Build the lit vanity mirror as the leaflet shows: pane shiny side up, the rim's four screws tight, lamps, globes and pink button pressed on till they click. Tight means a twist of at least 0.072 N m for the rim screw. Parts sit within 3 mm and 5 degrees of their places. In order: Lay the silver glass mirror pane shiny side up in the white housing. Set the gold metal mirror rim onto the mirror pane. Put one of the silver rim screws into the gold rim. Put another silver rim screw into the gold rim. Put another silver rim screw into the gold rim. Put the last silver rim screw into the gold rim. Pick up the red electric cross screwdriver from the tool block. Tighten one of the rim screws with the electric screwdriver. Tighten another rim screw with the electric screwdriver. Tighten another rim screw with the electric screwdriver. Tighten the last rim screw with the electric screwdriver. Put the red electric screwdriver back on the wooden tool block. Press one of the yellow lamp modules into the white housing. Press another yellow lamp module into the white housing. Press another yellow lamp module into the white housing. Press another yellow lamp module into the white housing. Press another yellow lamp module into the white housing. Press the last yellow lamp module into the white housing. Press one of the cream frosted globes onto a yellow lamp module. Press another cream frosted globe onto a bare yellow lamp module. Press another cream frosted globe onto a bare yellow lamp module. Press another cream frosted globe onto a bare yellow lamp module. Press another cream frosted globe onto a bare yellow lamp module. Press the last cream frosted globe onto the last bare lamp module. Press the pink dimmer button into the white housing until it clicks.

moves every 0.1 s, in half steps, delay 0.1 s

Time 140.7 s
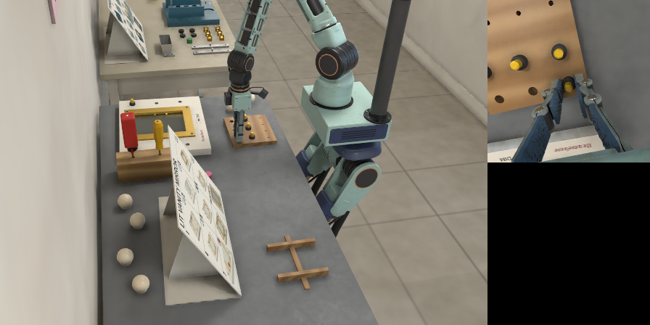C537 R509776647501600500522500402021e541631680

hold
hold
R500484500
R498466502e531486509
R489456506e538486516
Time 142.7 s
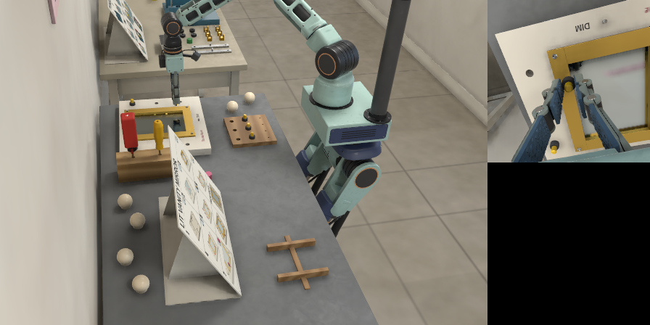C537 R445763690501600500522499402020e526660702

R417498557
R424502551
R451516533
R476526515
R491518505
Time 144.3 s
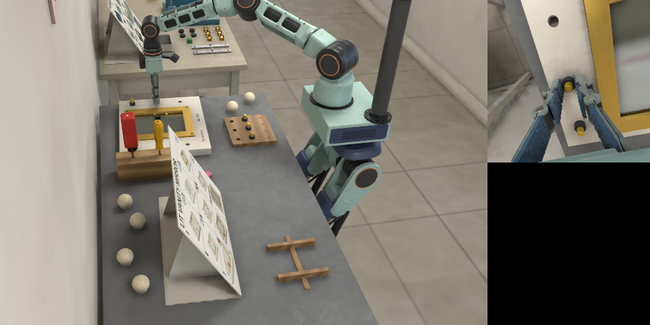C537 R430773701500600501521500402020e513678698

hold
R498508498
R498498498e505502507
R498496498e505502507
Re502500502
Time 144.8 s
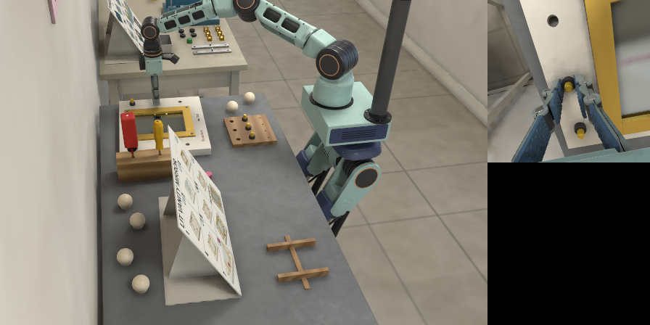C537 R430773701501600501521501402020e514679699

hold
hold
R498498500498500502515
R498500500
R500502500
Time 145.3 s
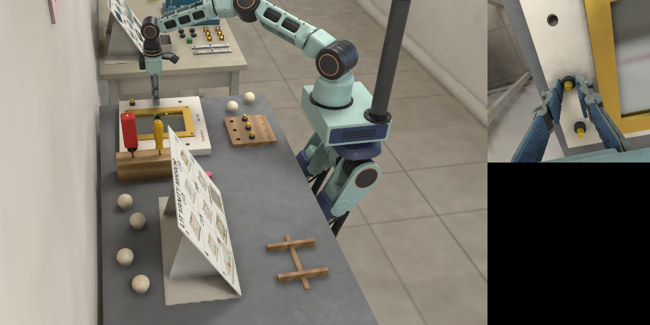C537 R429773701500600500521500402032e514679699

hold
hold
hold
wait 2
R500482500
R502464500
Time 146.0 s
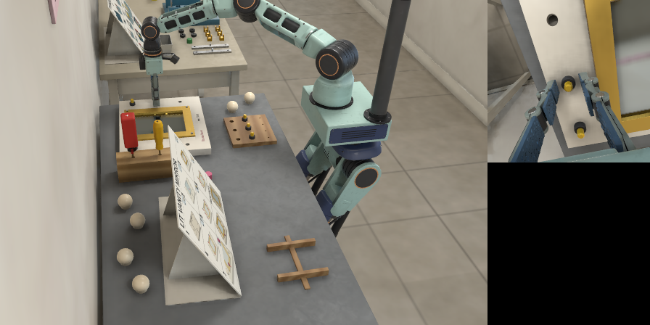C537 R429772701500600500521500402035e514678699

R504450501
R514450500
R546466505
R584484508
R605494513e581430542
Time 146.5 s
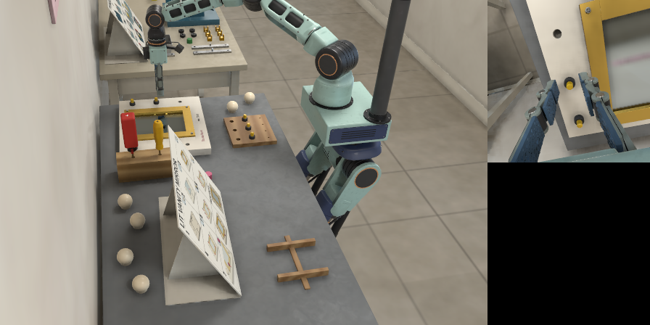C537 R439762702500600500521500402035e524665703

R607498512e582438536
R609500512e581442528
R609498512e578446520
R611498512e579450514
R607500512e578454507
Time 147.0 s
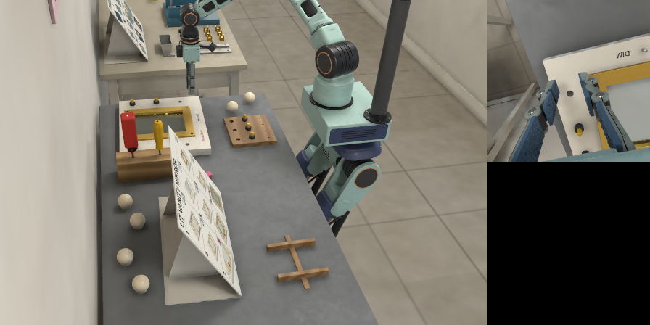C537 R469762705499600500521500402035e546648710

R607500512e575456501
R607498512e575458497
R609498512e576460493
R609500512e575464487
R603502511500500498500e569468484
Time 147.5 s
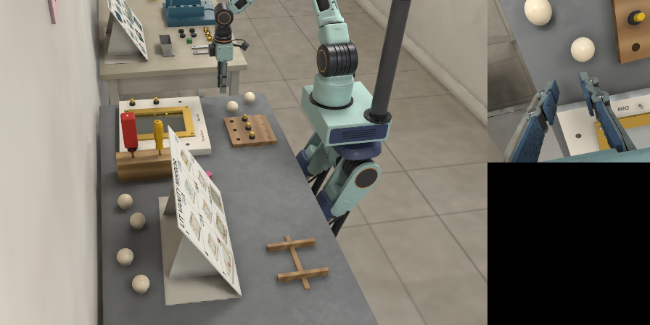C537 R498761709499600500521500402036e568636708

R592506509e557476484
R562518507
R532528505
R510522503
hold
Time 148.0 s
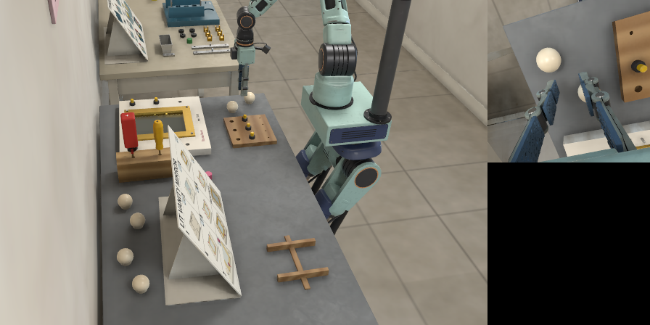C537 R512766711500600500521500402035e575634707

hold
hold
hold
B500504500
B501510500
B503518500
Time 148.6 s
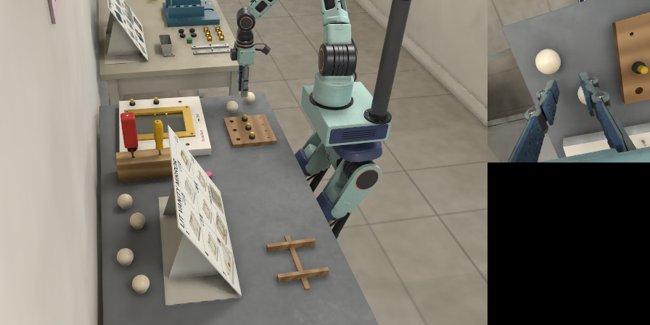C537 R513766709500600500521500402035e575634706

B504524500
B504529500
B504532500
B504533500
B504533500
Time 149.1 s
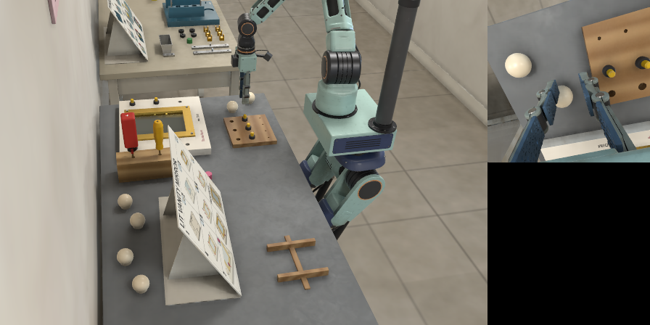C537 R514766693500600500521500402035e576634690

B504531500
R500500500 B504527500
B503521500
B502515500
B501508500
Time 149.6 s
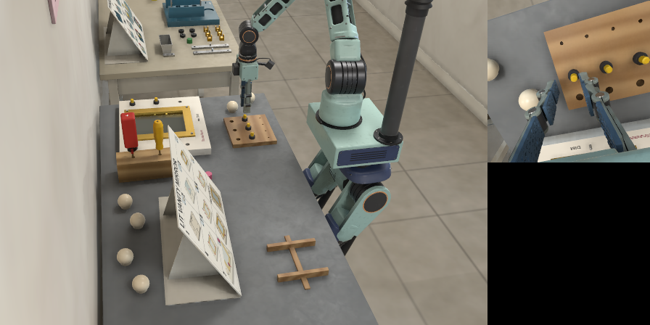C537 R515766680500600500521500402035e577634676

hold
hold
hold
hold
hold
R500500502
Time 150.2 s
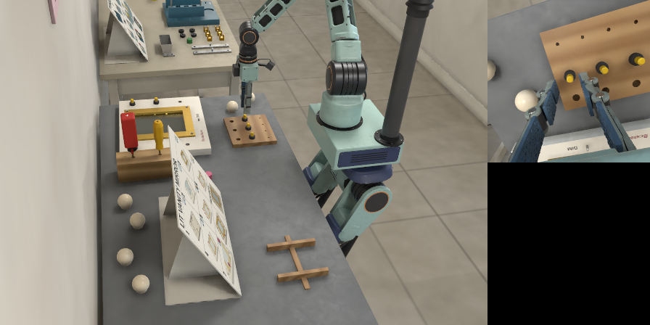C537 R515766679500600500521500402035e577634676

R497500504
hold
hold
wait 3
R500514498
R501530496500498500500
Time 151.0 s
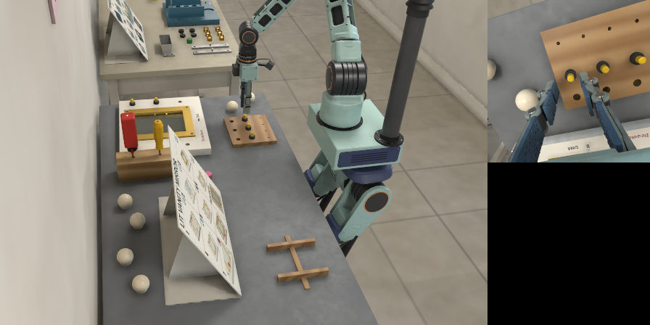C537 R514766680500600500521500402035e576634676

R501536496
R501532496
R500528498
R500524498
R500514500
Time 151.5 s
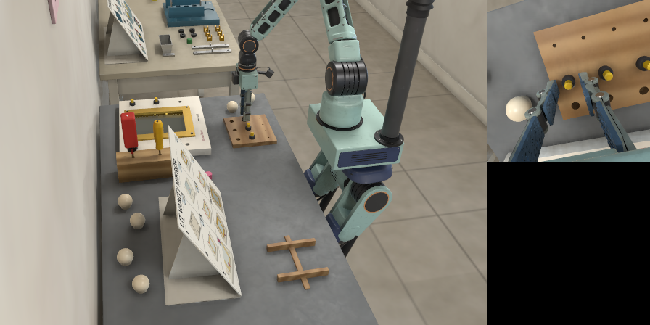C537 R514775679500600500522500402035e572638680

hold
hold
R500498500500500500464
hold
R500500500
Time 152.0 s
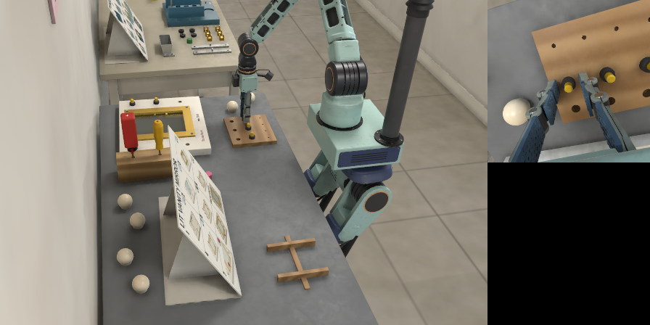C537 R515776679500600500522500402024e571638680

hold
hold
hold
hold
hold
R500484500
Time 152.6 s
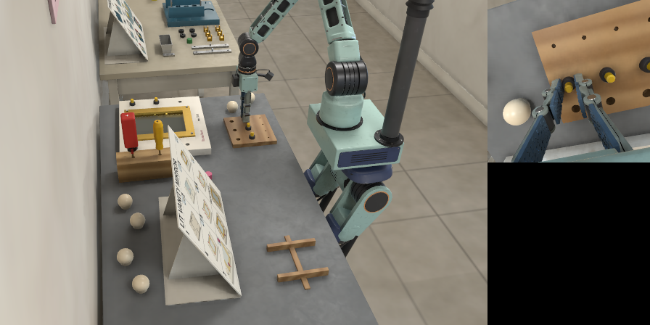C537 R515776679500600500522500402020e571638680

R498468498
R489456492e516482484
R472456482e504486486
R445470464e471498490
R421486448e442510494
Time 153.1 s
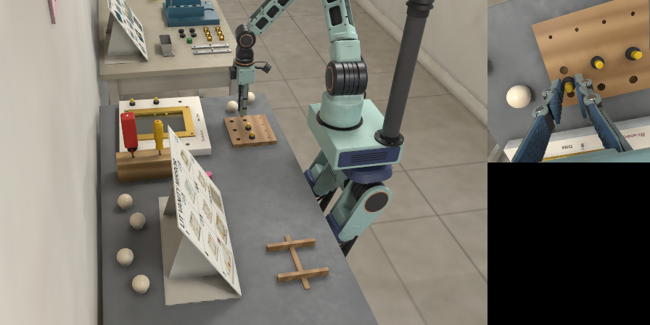C537 R508766674500600500522500402020e571635676

R410494440e430518494
R408494438e428520492
R410494438e431520490
R410494440e429524486
R408494440e430526484
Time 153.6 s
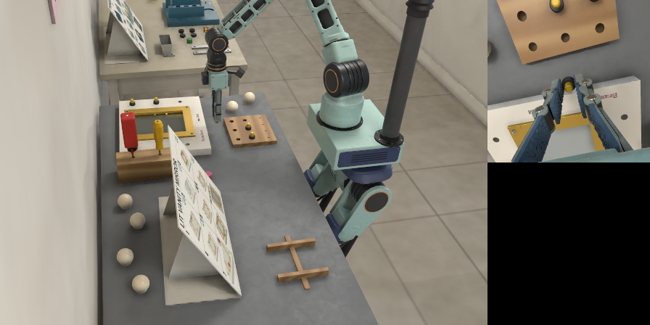C537 R484764658501600500522500402020e552641673

R410494438e430528480
R408492438e431530476
R412494441e433532472
R410494440e432536468
R410494440e433540464
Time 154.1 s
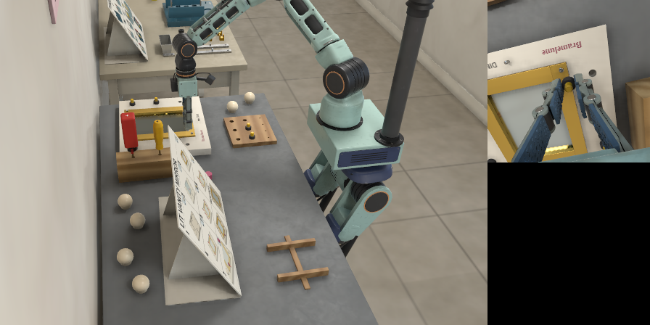C537 R460763641501600500522500402020e532650666

R413496443e437540460
R423500448e443540461
R447514464
R474526482
R492520497
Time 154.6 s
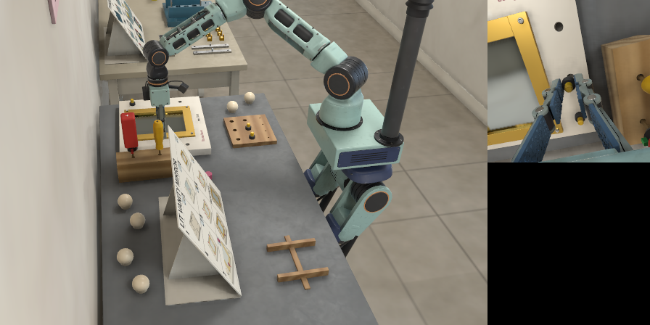C537 R443765629501600500522500402020e519660657

R498506500
hold
hold
hold
R500514500
R500530498
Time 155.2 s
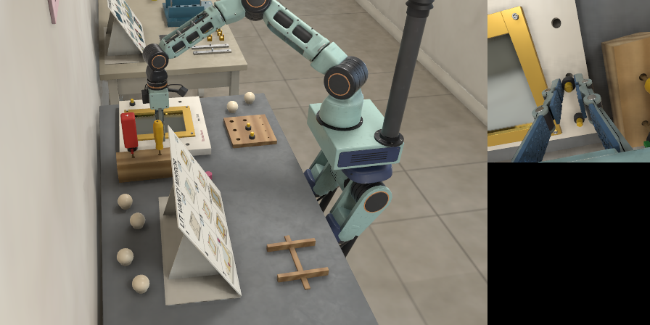C537 R443766629500600500522500402020e518661657

R500534498
R500528498
R500524500
R500528500
R500526500
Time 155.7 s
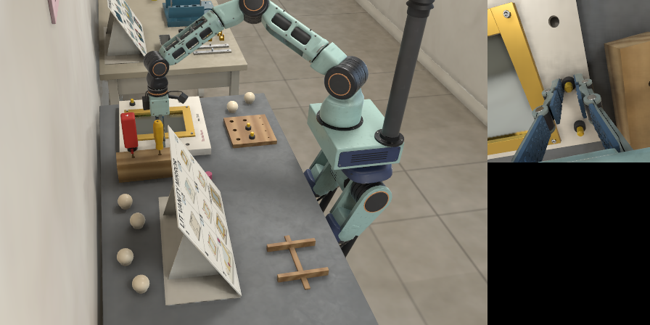C537 R443772629500600500522500402020e516664657

R500516500
R500506498
R502498498
R502496498
hold
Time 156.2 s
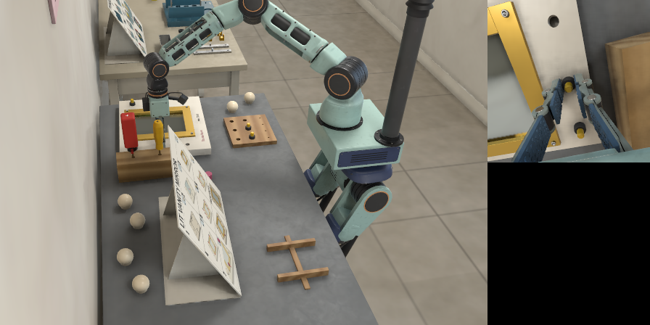C537 R443773629500600500522500402020e517663657

hold
R500498500500500500515
hold
R500500500
hold
hold
